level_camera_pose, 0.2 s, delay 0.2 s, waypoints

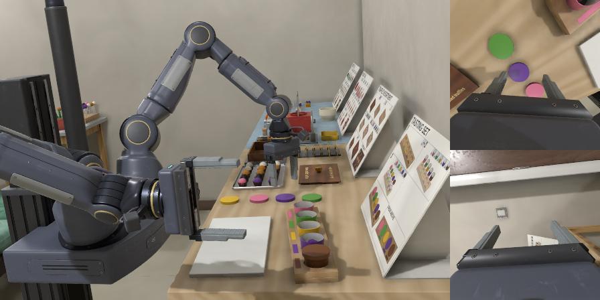R -8 259 763, 96 0 -28, 0 100 0, 110. L 141 446 1463, 0 100 -1, -78 0 -62, 76. Base. Camera 520, -2 22 97, 100 9 0
R498565441596500472500600500110 L535611616500600499422500438076 B500500500

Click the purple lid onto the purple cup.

L536616621500600500422500438076
